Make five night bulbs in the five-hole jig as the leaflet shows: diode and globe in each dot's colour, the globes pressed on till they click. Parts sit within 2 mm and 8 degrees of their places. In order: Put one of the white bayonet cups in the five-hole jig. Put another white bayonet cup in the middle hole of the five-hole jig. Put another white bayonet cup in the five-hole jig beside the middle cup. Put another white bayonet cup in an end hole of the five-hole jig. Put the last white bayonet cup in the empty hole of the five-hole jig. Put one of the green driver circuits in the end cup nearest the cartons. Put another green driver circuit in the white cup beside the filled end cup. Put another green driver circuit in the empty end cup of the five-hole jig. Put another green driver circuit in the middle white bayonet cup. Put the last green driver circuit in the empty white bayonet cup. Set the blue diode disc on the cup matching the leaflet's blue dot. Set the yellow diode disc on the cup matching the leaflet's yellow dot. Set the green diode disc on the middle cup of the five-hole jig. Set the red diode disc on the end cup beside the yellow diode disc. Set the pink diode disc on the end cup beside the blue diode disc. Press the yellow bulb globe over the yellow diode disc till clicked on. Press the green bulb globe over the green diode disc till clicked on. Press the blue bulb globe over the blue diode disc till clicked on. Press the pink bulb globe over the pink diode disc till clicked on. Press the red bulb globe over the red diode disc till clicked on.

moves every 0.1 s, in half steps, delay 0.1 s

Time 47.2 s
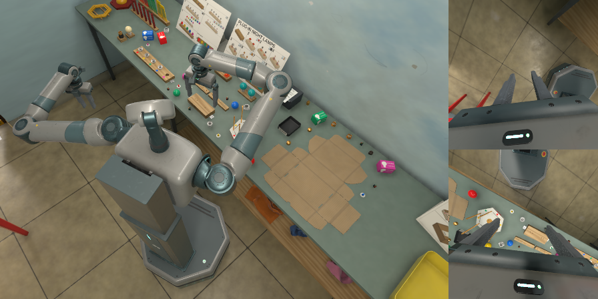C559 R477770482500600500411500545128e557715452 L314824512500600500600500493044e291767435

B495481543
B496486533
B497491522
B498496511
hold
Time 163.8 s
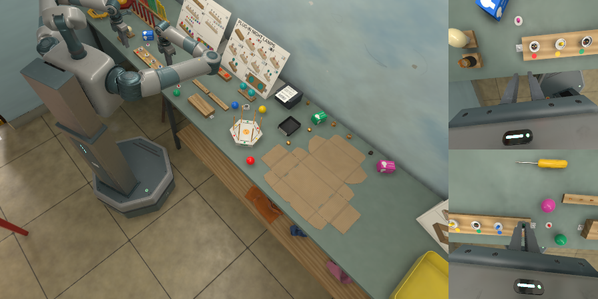C559 R419822596500600499560499420008e486766541 L343822644501600500570499429025e262737641

R393506588 L376500534e391508454
R396508585 L380502533e397508451
R403508580 L388504530e411508452
R419512567 L405504524
R438516551 L424504519
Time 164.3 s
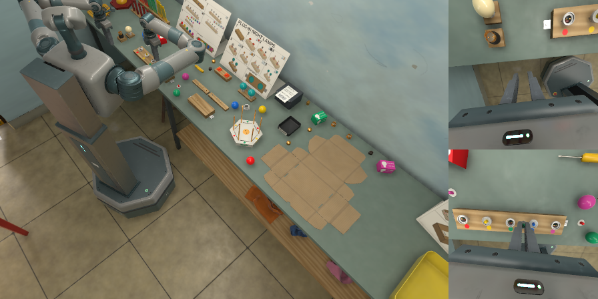C559 R395824616500600499560499420008e462767566 L315823651501600500570499429025e234740628

R465514529 L455502511
hold
hold
L500496498
hold
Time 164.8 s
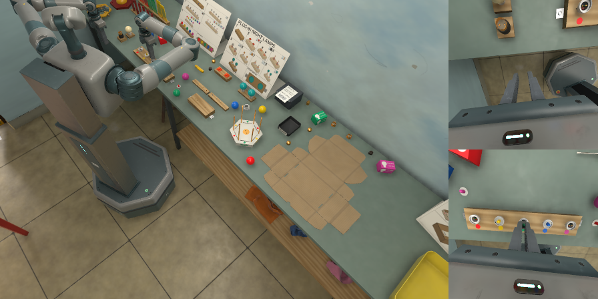C559 R390826620500600500560500420008e458768569 L309824653500600500570500429025e230741625

hold
hold
L502498498
R503498495 L504498497
hold
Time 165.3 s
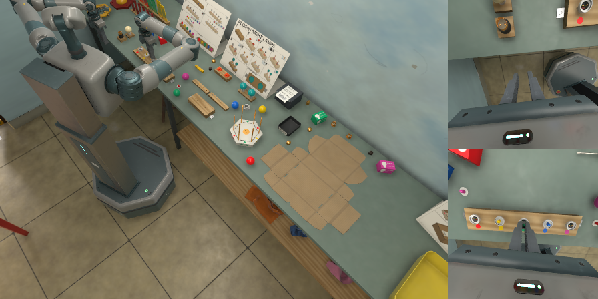C559 R390826619500600500560500420008e458768569 L309824653500600500570500429025e230741625

hold
L502496498
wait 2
R500512498
R500524498
R502530498
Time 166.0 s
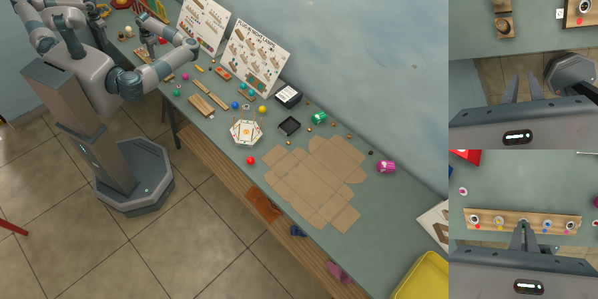C559 R391827619500600500560500420008e458768569 L309824653500600500570500429025e230741626

R502524498
R502514498
hold
hold
hold
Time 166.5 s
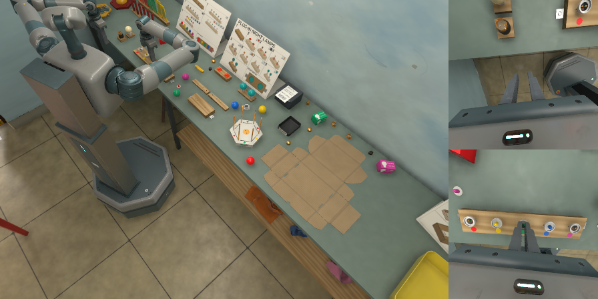C559 R391832619500600500560500420008e458771568 L309824653500600500570500429025e230741626

R501500496500500500517
hold
hold
R500498498
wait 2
R505474493
R513454483
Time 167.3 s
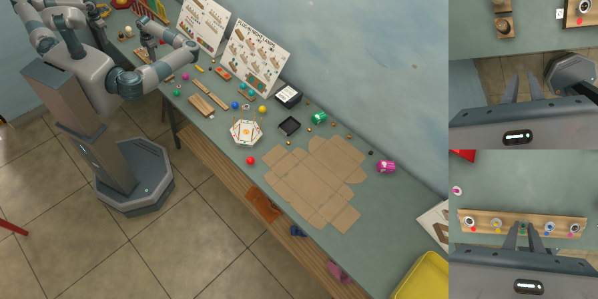C559 R390832619500600500560500420025e458771568 L309824653500600500570500429025e230741626

R539450458
R562464429
R580480407
R589488399500500500500
R592494397e590496405
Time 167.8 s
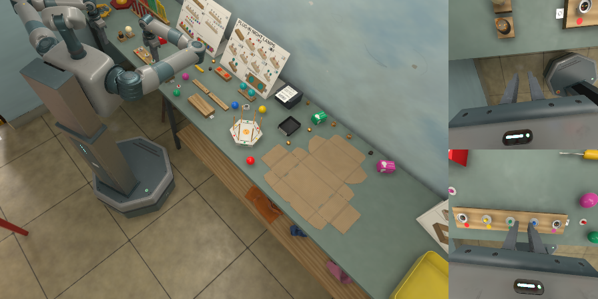C559 R399824610500600501560500420025e468768561 L309824653500600500570500429025e230741626

R592496395e588494397
R591498393
R591502393
R588506397
R583508404
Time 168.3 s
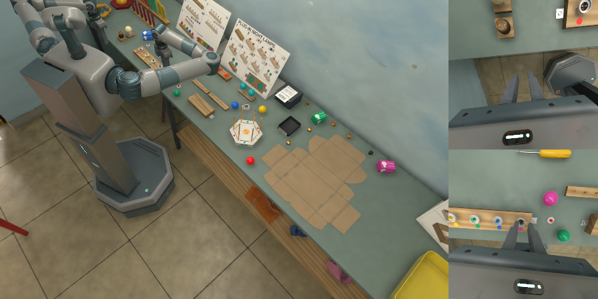C559 R419824588500600501560501420025e488767539 L309824653500600500570500429025e230741626

R572508419
R557508434
R535506459
hold
hold
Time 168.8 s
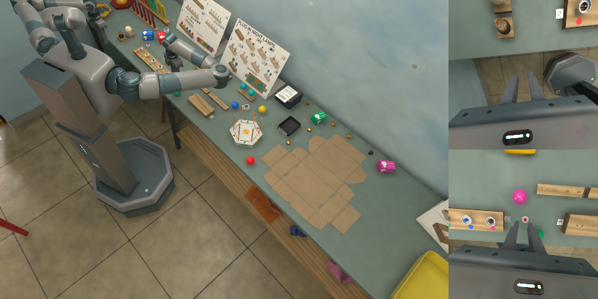C559 R434826572500600501560501420025e498767517 L310824653500600500570500429025e230741626

hold
R500524498
R500552498
R499570496e495534493
R499570496
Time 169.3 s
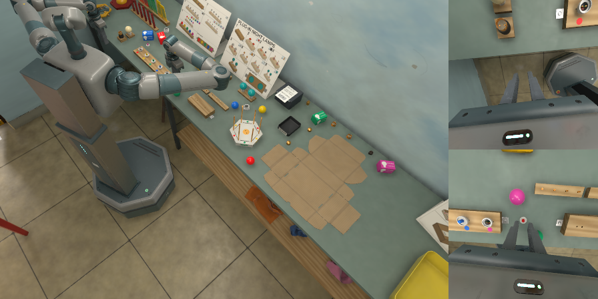C559 R434829572500600500560500420025e498769516 L309824653500600500570500429025e230741626

R500550498
R500530498
hold
hold
hold
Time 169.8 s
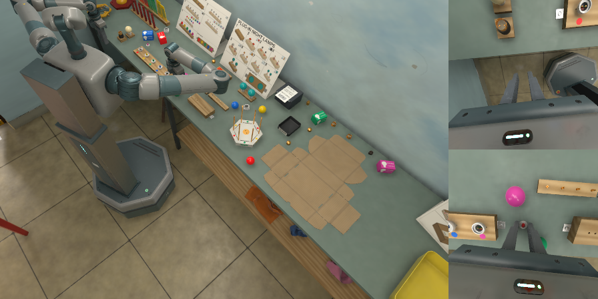C559 R434840572500600500560500420025e497774515 L310824653500600500570500429025e230741626

R500500498500500500475
hold
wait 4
R502498498
R502494498
R500486498
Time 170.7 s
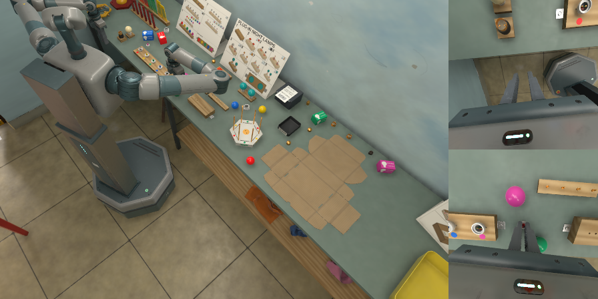C559 R434840572500600500560500420009e497774515 L310824653500600500570500429025e230741626

R500470498
R500456498
R500448498
R500450498
R500466498
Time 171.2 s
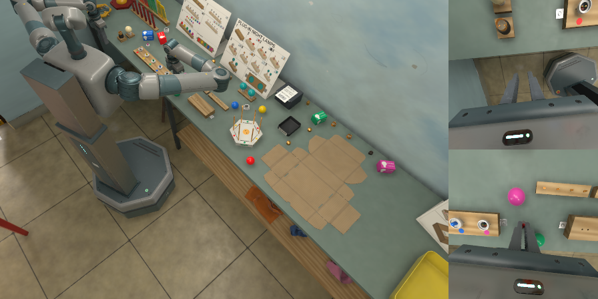C559 R434832572500600500560500420009e498771516 L310824653500600500570500429025e230741626

R500482498
hold
hold
hold
R493478507
R481462520
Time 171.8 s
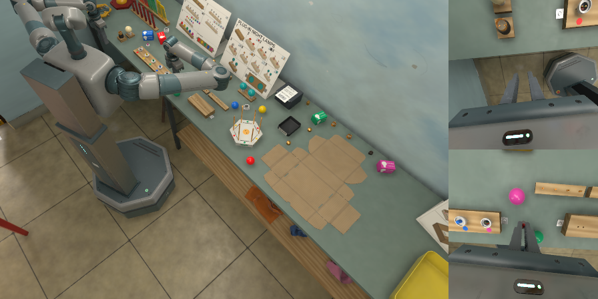C559 R434829572500600500560500420009e498769517 L310824653500600500570500429025e230741626

R458460547
R434474572
R418486591e440496624
R411492599
R409492601
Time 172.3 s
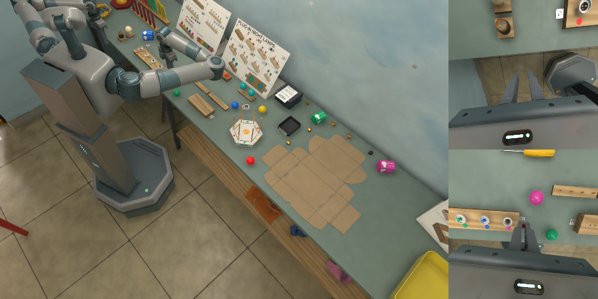C559 R422823585500600499560499420009e491767532 L310824653500600500570500429025e230741626

R409492601
R409494601
R409496601
R408496601
R408498603
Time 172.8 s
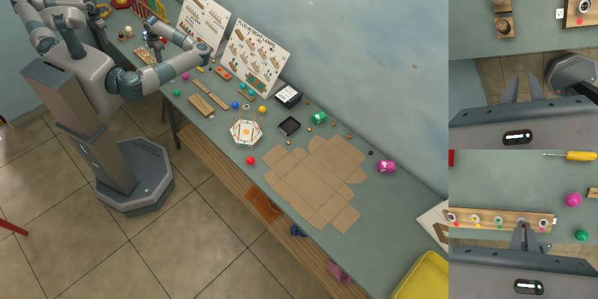C559 R403822607500600499560499420009e473766557 L309824653500600500570500429025e230740626

R410500603
R410504603
R411506601
R411506601
R413506598
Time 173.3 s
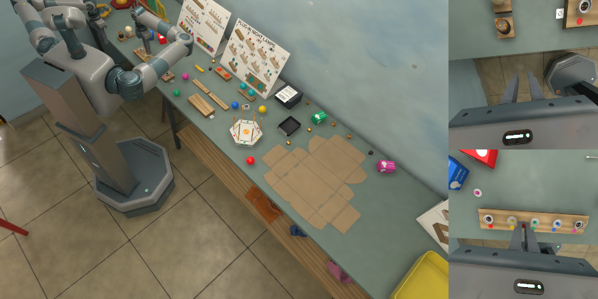C559 R380823631500600498560498420009e445764577 L309824653500600500570500429025e230740626

R418506593
R432512578
R449516561
R470512536
R489506516
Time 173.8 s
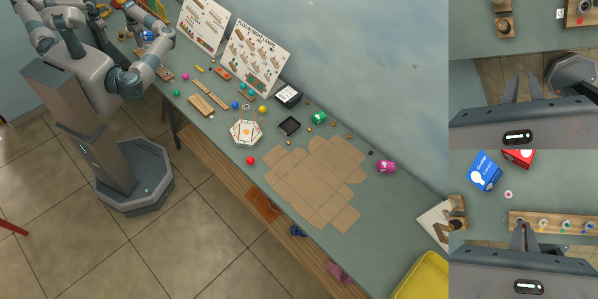C559 R367826646500600499560499420009e426763584 L309824653500600500570500429025e230740626

hold
hold
hold
hold
R502510498
R502522498
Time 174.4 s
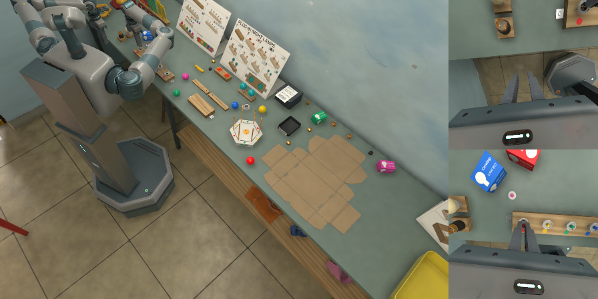C559 R366827648500600500560500420009e424763585 L309824653500600500570500429025e230740626

R501528496
R499524496
R499514496
hold
hold
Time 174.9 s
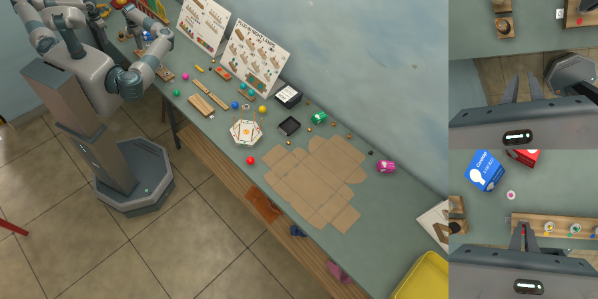C559 R366832647500600500560500420009e423766585 L309824653500600500570500429025e230740626

hold
R502498498500500500517
hold
hold
hold
hold
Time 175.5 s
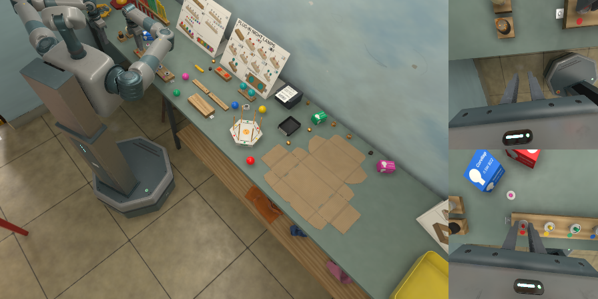C559 R366832648500600500560500420026e423766585 L309824653500600500570500429025e230740626

hold
R507476493
R519456484 L504498497
R550454464 L525496501
R583466443500500500534 L550492507
R614480425 L582490515
R632486413 L604490521
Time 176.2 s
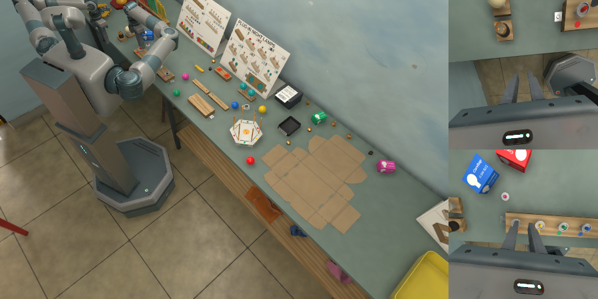C559 R373825643501600500560500420041e433763582 L313823654500600500570500429025e233740628

R639490406 L618492522
R640490402 L625492525502500500500e620484552
R640490402 L627494524
R642490401498500500500 L627498524
R642490403 L627504524
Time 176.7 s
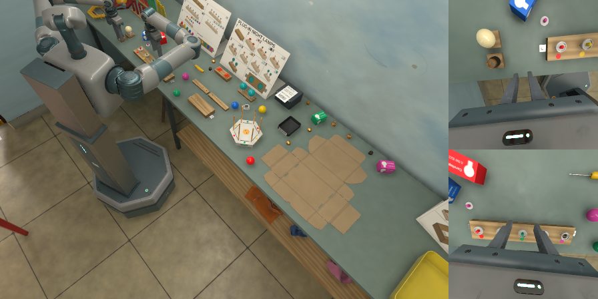C559 R402823625500600501560501420060e463764566 L337822659500600500570500429025e256737639

R642490403 L627508524
R640490402 L623510523
R642490401 L616510522
R640490402 L598512520e603514509
R640492404 L576510514e584510504
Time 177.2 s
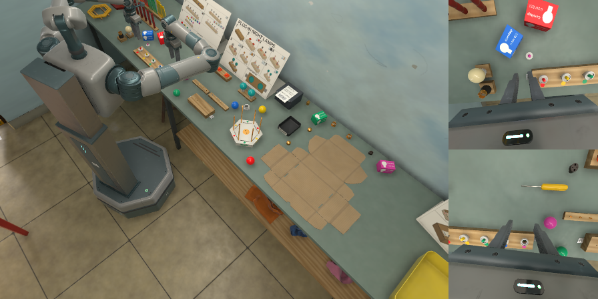C559 R432821605500600501560501420060e487763540 L364824666500600499570500429025e283739646

R638492404 L547504509
R638492404
R638492404
R639492406 L500500498
R639492406
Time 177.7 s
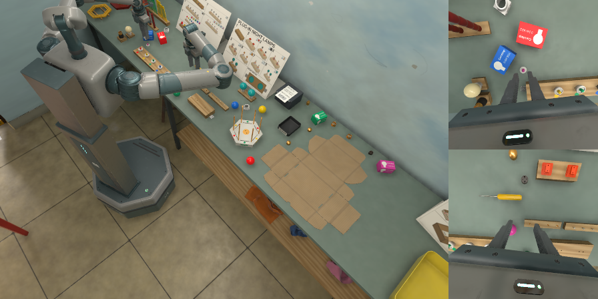C559 R463820585500600501560500420060e501761509 L374825668500600500570500429025e293740646

R639494406e517480375
R639496406e510476382
R638494404
R638496404
R639496406
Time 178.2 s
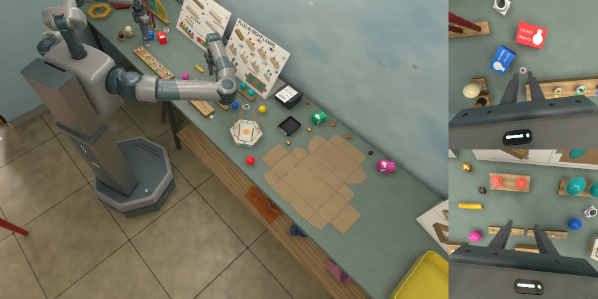C559 R494819566500600500560500420060e506756481 L374826668500600500570500429025e293740646

R639496406
R639496406
R637496406
R637498406
R637502406
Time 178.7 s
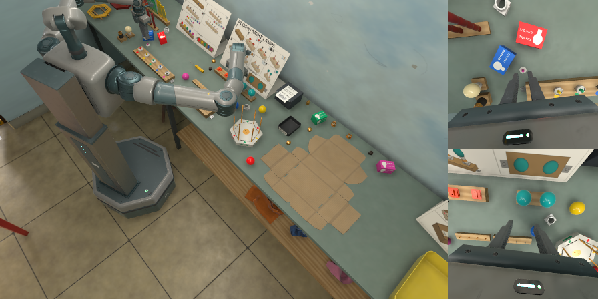C559 R524819546499600500560501420060e504754463 L374826668500600500570500429025e293740646

R637506406
R624514415
R608524426
R586530441e502502510
R565530455
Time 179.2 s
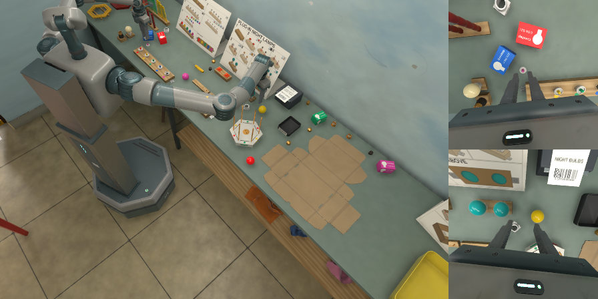C559 R552822528499600500560501420060e503753458 L374826668500600500570500429025e293740646

R538518474
hold
hold
hold
hold
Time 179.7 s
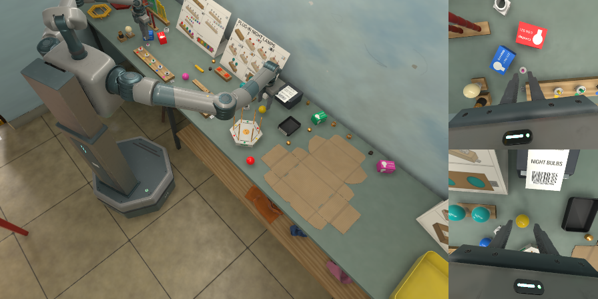C559 R561826522500600500560500420060e503753459 L374826668500600500570500429025e293740646

hold
hold
R496496503 L496498501
L494498501
hold
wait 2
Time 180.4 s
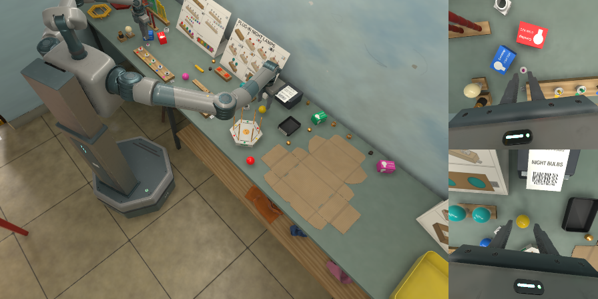C559 R561826522500600500560500420060e503753459 L374826668500600500570500429025e293740646

R496512499 L498526498
R494526499 L498554498
R494538499 L498572498
R496544499 L498568500e515536501
R498544498 L498550498
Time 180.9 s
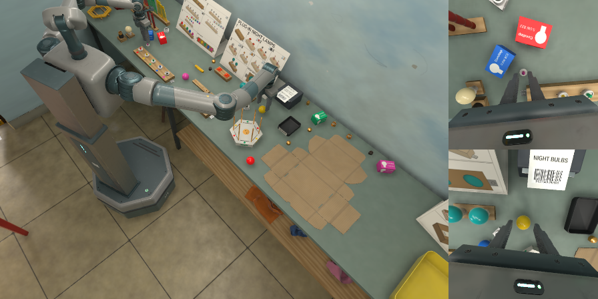C559 R561831523500600500560500420060e503754459 L374834668500600500570500429025e294744646

R498542498 L498530498
R496532499
R496520499
hold
R498502500
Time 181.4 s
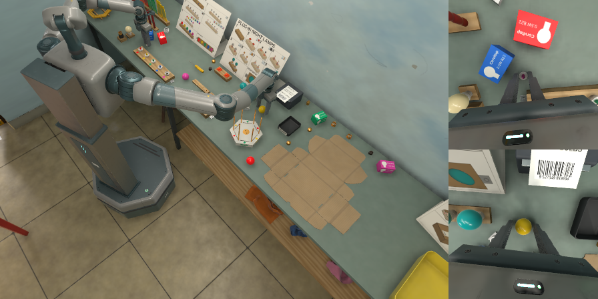C559 R561838522500600500560500420060e503757460 L374840668500600500570500429025e295748646

hold
R498498500500500500460 L498498498500500500475
R498496498500500500460
R498496498500500500460
R498496498500500500490
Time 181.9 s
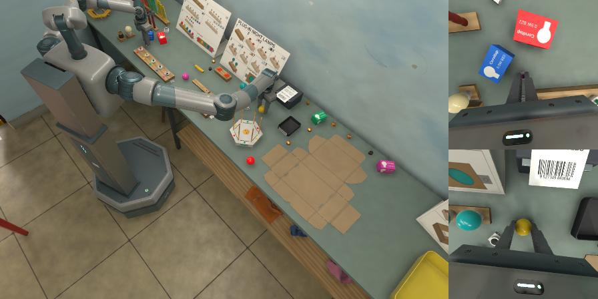C559 R561839523500600500560500420043e503757461 L374840668500600500570500429008e295748646

R498496498500500500490
R498496498500500500490 L498498500
hold
R498492500 L498494500
R498484500 L498486498
R498468500 L498470498
R498454498 L498456498
R496446499 L498448498
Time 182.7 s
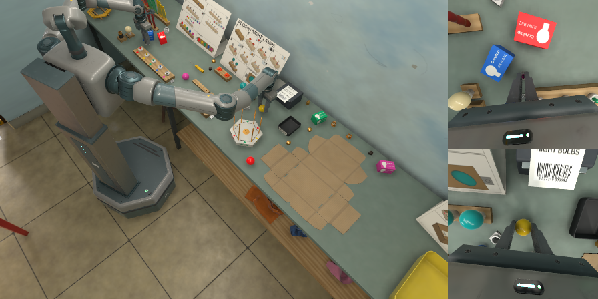C559 R561836523500600500560500420043e503756460 L374837668500600500570500429008e294747646

R496448499 L498450498
R498464500 L498464500
R498480498
hold
L498498498
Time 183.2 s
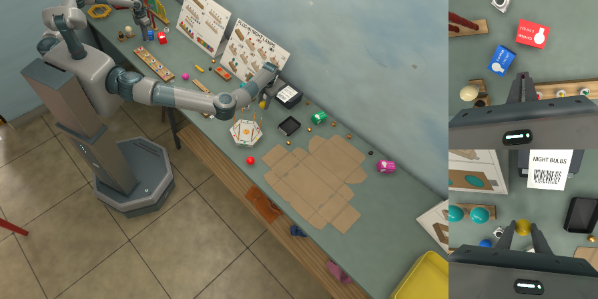C559 R561828522500600500560500420043e503754459 L374829668500600500570500429008e293742646

hold
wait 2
R498498500 L502480489
L509462474e510474498
L526460444
L543470414
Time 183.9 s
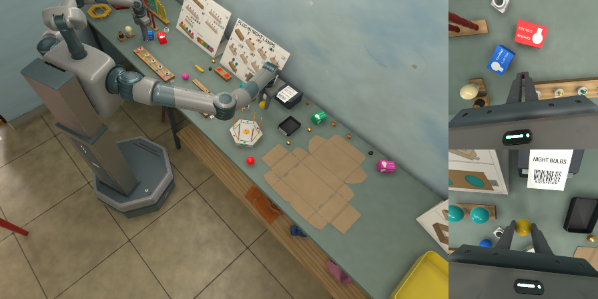C559 R561828523500600500560500420043e503754459 L375827666500600500570500429008e293741646

L553484394
L559490385
L559492383e568492493
L558494381e571490490
L558494381e577490487
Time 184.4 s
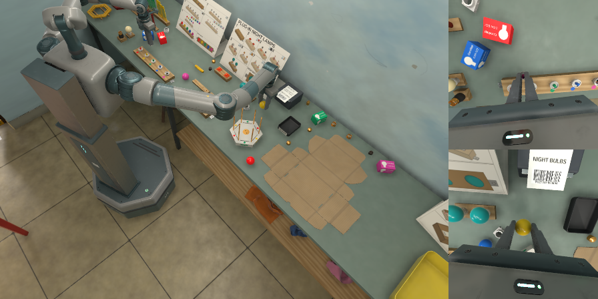C559 R561828523500600500560500420043e503754459 L387823643500600501570501429004e306736645

L560498378e582494484
L560500378
L558502381
L558504381
L558506381
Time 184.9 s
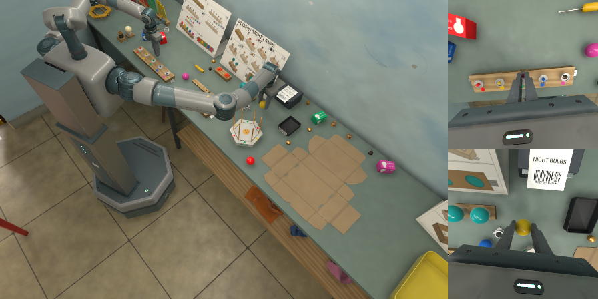C559 R561828522500600500560500420043e503754459 L400823620500600501570501429008e320735642

L557508385e593508466
L553508392e590506462
L543512408e577506465
L533516428
L520514457
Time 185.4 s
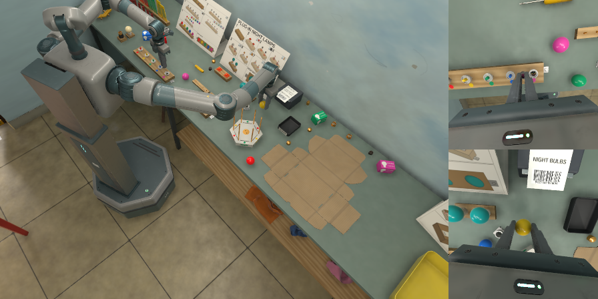C559 R561828522500600500560500420043e503754459 L412825597499600501570501429008e340736635

hold
hold
L498498498
hold
hold
L498510498
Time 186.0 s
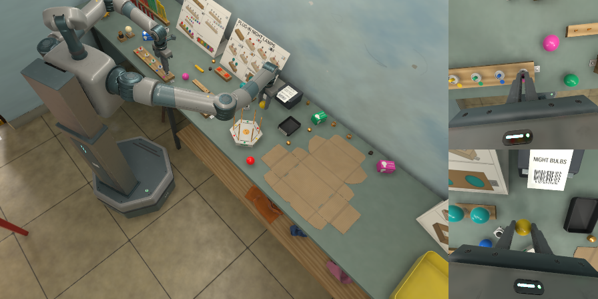C559 R561828522500600500560500420043e503754459 L415827591500600500570500429008e344737633

L498522500
L496528501
L496524499
L498514498
L498506498
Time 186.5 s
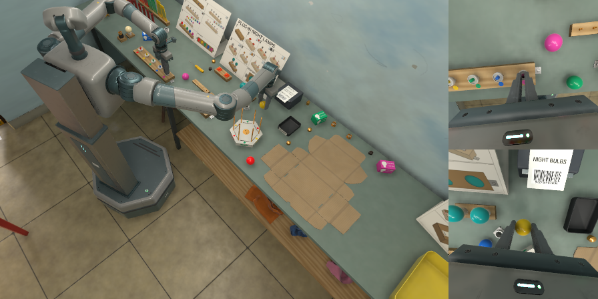C559 R561828523500600500560500420043e503754459 L415831591500600500570500429008e345740633

hold
hold
L498504498500500500517
hold
hold
hold
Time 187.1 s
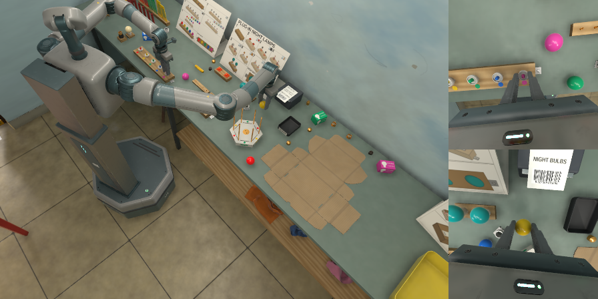C559 R561828523500600500560500420043e503754459 L415832591500600500570501429025e345741633

hold
hold
hold
R488476502 L491476504
R473456509 L479456508
R441448524 L447452522
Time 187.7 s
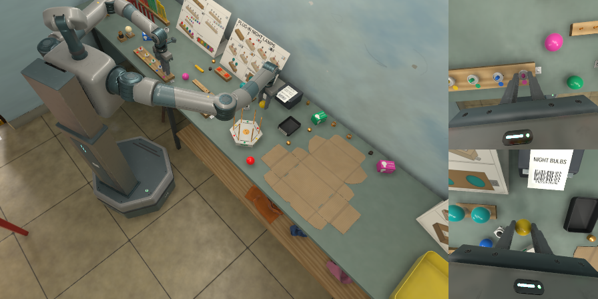C559 R560827523500600500560500420043e503754459 L415830592500600500570501429025e345741633

R408456538 L413464537
R378468552 L389480548e393480545
R359478562 L380486552e382480543
R350486566 L378488552
R348492568 L376488552
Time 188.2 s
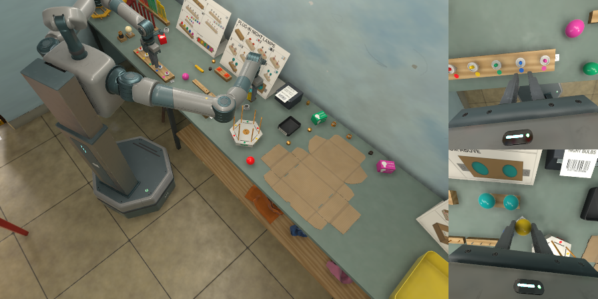C559 R538819532501600500560499420043e502752455 L395824600501600500570500429025e327735640

R346496568 L376488552
R347496570e511508545 L376492552
R347496572e513506557 L376494552
R347496574 L376496552
R348498576 L376498552e356498495
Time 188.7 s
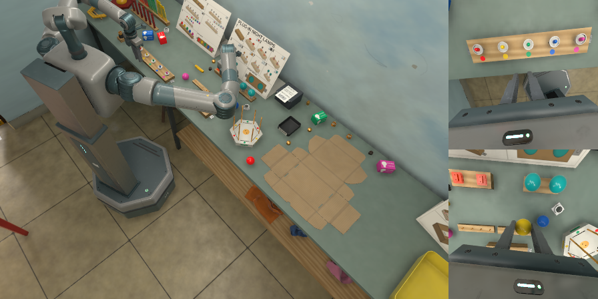C559 R506818547501600500560500420043e504753460 L369822611500600500570500429025e297733645

R350498578 L376500554e355502487
R352498579 L376502554e355504479
R353500581 L376502552e358510470
R355500583 L379504550e363514463
R355502585 L387506548e370516458
